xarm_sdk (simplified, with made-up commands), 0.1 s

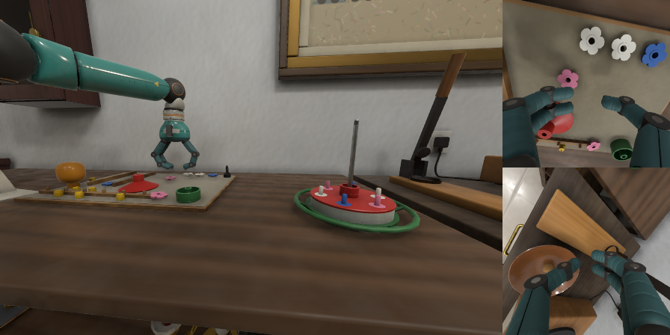R 694 -243 160, 25 31 -92, 36 85 39, 15, tips 0 -17 145, 12 16 147, -12 16 147. L 496 521 48, -3 -2 -100, 51 -86 0, 36, tips 0 29 130, 12 -24 130, -12 -24 130. Base. Head 31 10. Camera 172 48 144, 84 51 -17, 52 -85 0
right.set_servo_cartesian([693.7, -243.0, 159.8, 157.1, 5.9, 154.2])
right.set_gripper_position(104)
right.move_thumb(0.0, -16.9, 145.5)
right.move_index(11.5, 15.6, 147.1)
right.move_middle(-11.5, 15.7, 146.9)
left.set_servo_cartesian([496.5, 520.6, 47.9, -179.9, 1.8, 30.8])
left.set_gripper_position(242)
left.move_thumb(0.0, 28.9, 130.2)
left.move_index(11.5, -23.8, 130.0)
left.move_middle(-11.5, -24.3, 130.1)
base.move(0.0, 0.0, 0.0)
head.move(31.3, 9.9)

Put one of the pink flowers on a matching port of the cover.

right.set_servo_cartesian([693.9, -243.1, 159.6, 157.2, 5.9, 154.2])
right.set_gripper_position(103)
right.move_thumb(0.0, -16.7, 145.5)
right.move_index(11.5, 15.7, 147.1)
right.move_middle(-11.5, 15.8, 146.9)
left.set_servo_cartesian([495.4, 545.8, 45.9, -179.4, 0.9, 24.8])
left.set_gripper_position(240)
left.move_thumb(0.0, 27.0, 128.9)
left.move_index(11.5, -25.3, 130.4)
left.move_middle(-11.5, -25.8, 130.7)
base.move(0.2, 0.0, 0.0)
head.move(31.2, 9.9)
